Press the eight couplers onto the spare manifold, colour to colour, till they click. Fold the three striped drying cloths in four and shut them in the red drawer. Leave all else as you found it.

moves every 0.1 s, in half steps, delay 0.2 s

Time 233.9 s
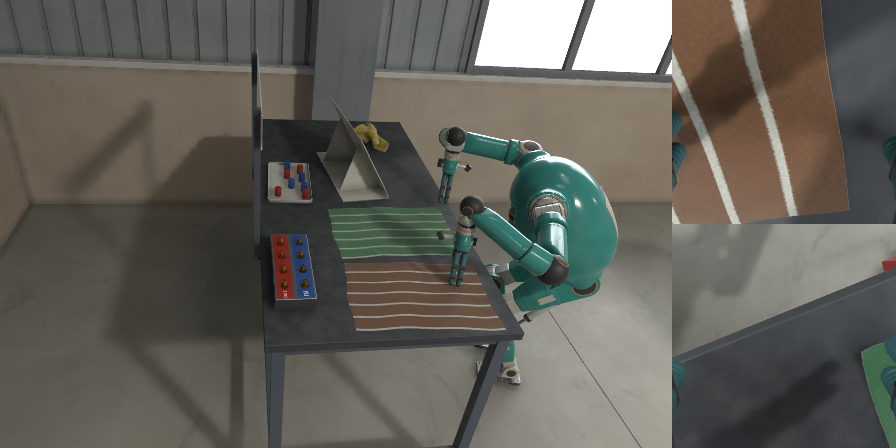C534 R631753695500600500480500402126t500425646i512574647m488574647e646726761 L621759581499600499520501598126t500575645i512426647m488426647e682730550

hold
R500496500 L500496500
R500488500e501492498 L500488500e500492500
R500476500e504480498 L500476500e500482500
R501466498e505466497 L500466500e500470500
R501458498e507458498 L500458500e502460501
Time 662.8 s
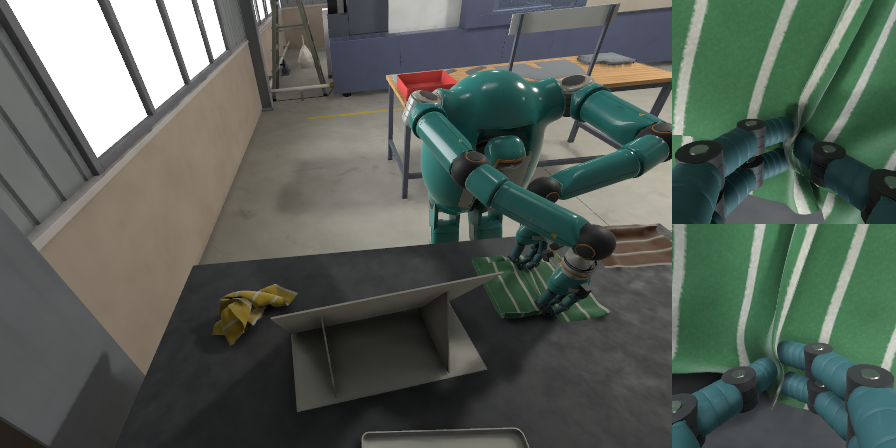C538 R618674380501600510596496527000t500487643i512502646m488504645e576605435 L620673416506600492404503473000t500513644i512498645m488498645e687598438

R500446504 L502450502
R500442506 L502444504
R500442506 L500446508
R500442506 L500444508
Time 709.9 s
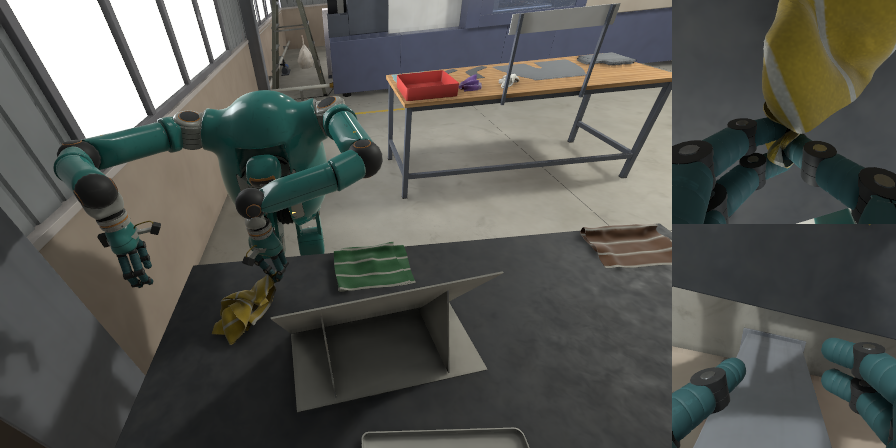C538 R368637394501600497533497406050t500466645i512533646m488533646e319583452 L445656406504600498411504545000t500508644i512493646m488499645e509592440

L496452506500520500500
L496452506500520500500
L496452504498520500500
L496452502496522500500
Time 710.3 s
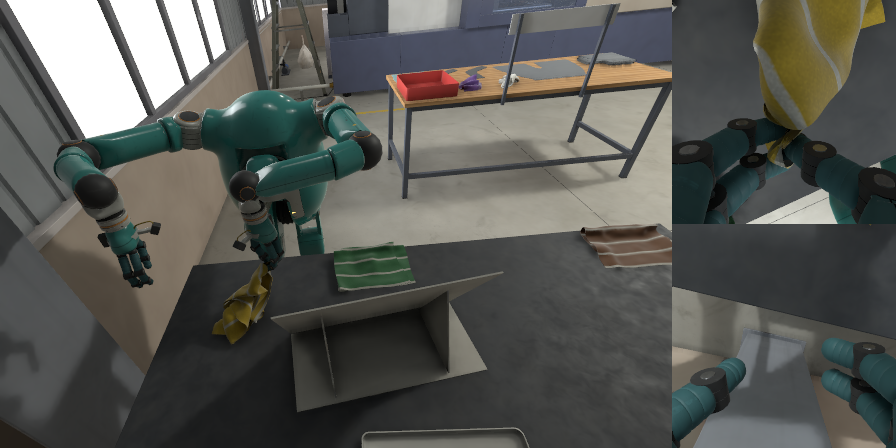C538 R368637394501600497533497406050t500466645i512533646m488533646e319583452 L443645408504600498418504558000t500508644i512493646m488499645e509586440

L496452502494522498500
L498452502490524498500
L498452500490524498500
L498452500490524498500
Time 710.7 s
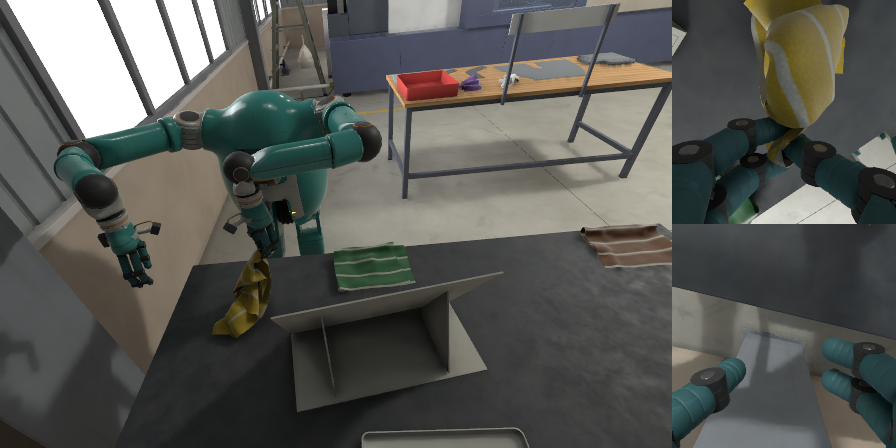C538 R368638394501600497533497406050t500466645i512533646m488533646e319583452 L442634408504600494429507570000t500508644i512493646m488499645e509580441

L496452502490526498500
L498452500490526498500
L498454500492524498500
L498462502492520498500
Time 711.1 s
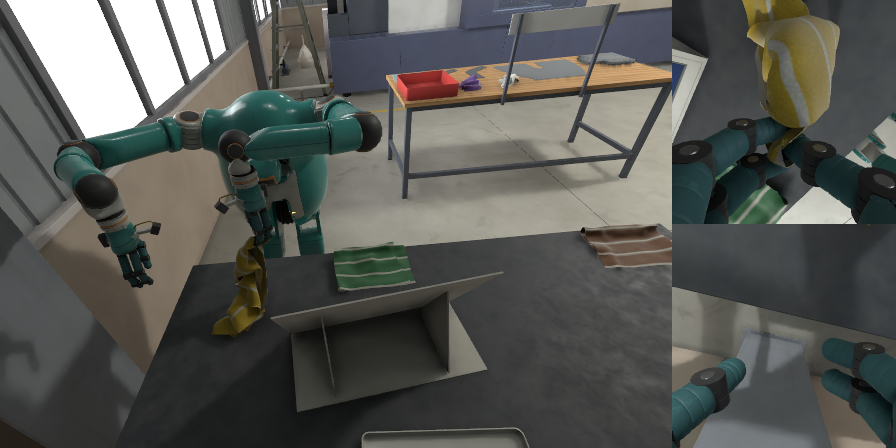C538 R368638394501600497533497406050t500466645i512533646m488533646e319583452 L442624408504599485444514581000t500508644i512493646m488499645e510575442

L498472502494514498500
L500484500498508500500
hold
hold
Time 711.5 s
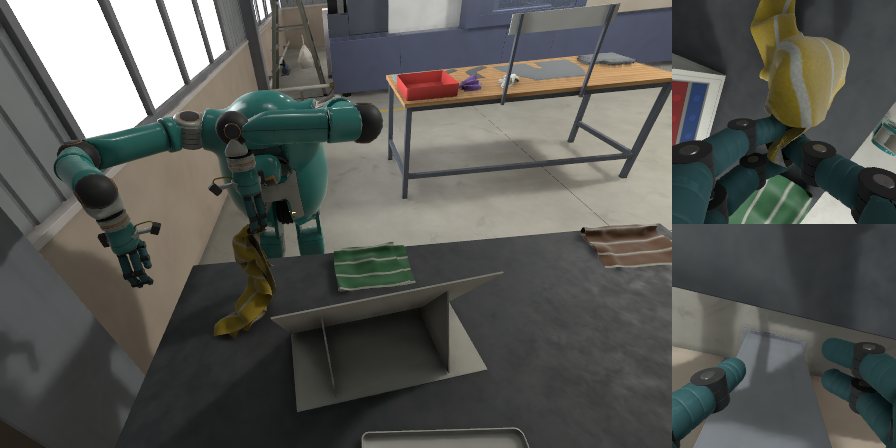C538 R368638394501600497533497406050t500466645i512533646m488533646e319583452 L441616408503598480455519587000t500508644i512493646m488499645e510571443

hold
hold
hold
hold
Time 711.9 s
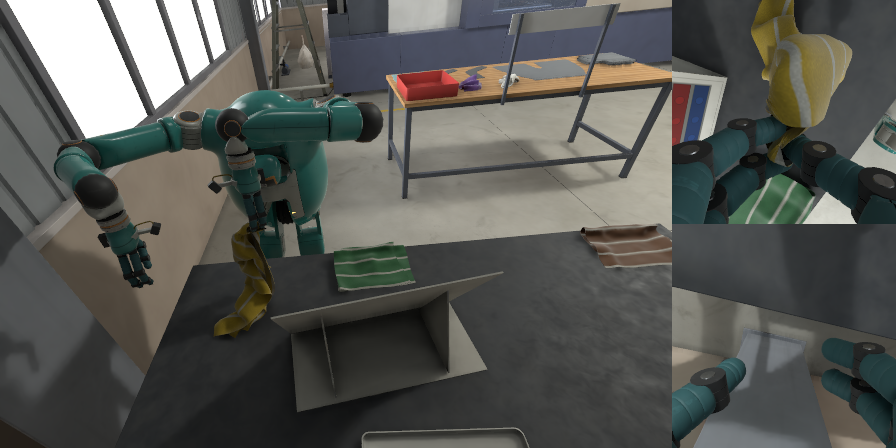C538 R368638394501600497533497406050t500466645i512533646m488533646e319583452 L442616408503598480455519587000t500508644i512493646m488499645e510571443

hold
hold
hold
hold
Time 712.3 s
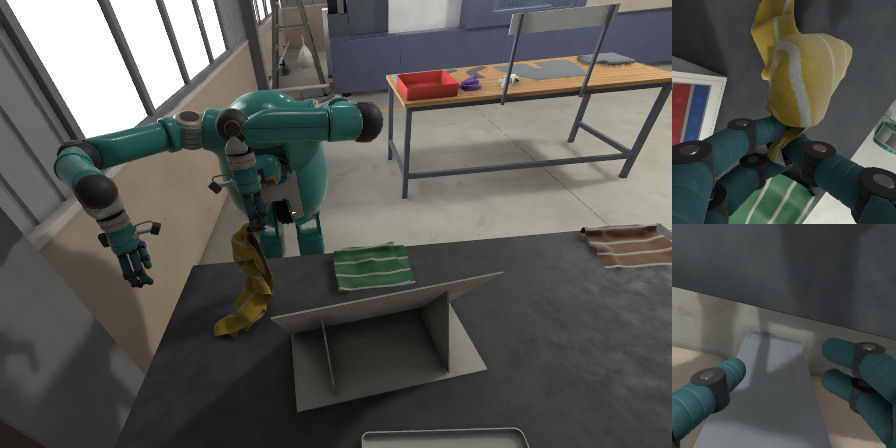C538 R368638394501600497533497406050t500466645i512533646m488533646e319583452 L442616408503598480455519587000t500508644i512493646m488499645e510571443

hold
hold
hold
hold
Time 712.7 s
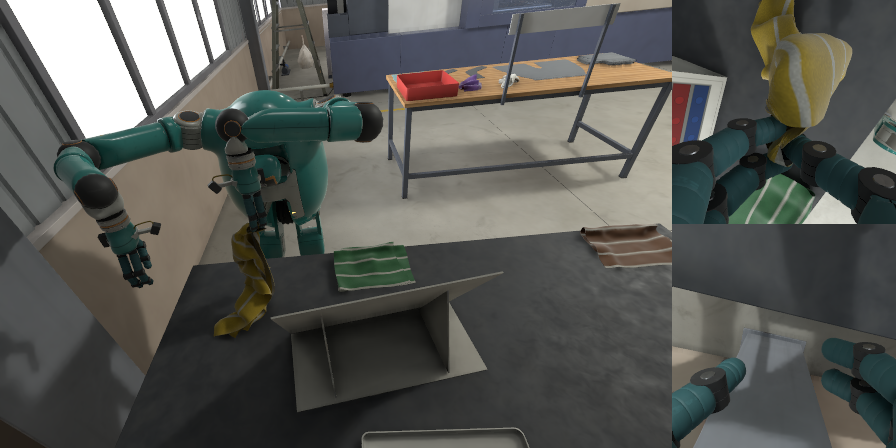C538 R368638394501600497533497406050t500466645i512533646m488533646e319583452 L442616408503598480455519587000t500508644i512493646m488499645e510571443

hold
hold
R500496502500502498500t500497500i500503500m500503500 L498494500498494500500
R502492504502504494500t500495500i500506500m500505500 L498486500498488502500
R504488504502506490500 L498478500500480504500
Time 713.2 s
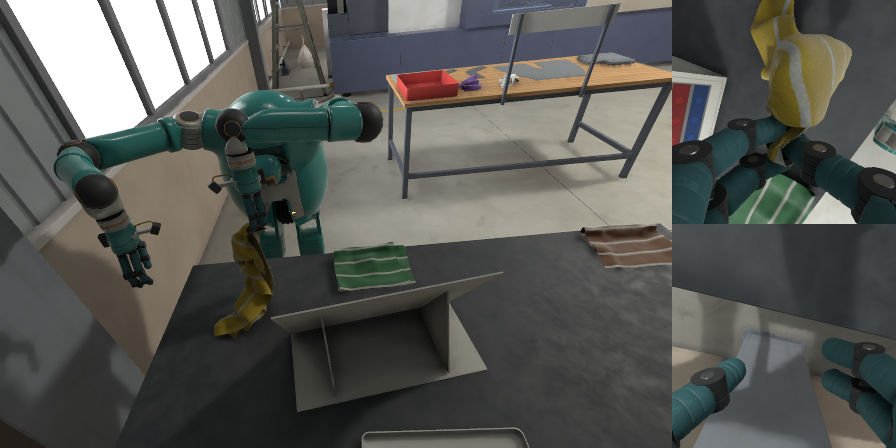C538 R368638394501600497533497406050t500466645i512533646m488533646e319583452 L442616408503598480455519587000t500508644i512493646m488499645e510571443

R504486506505510486500 L498472500500474506500
R504484508505510486500 L496470500498472506500
R504484508505510486500 L496470500498472504500
R504484508505510486500 L496470500498470504500
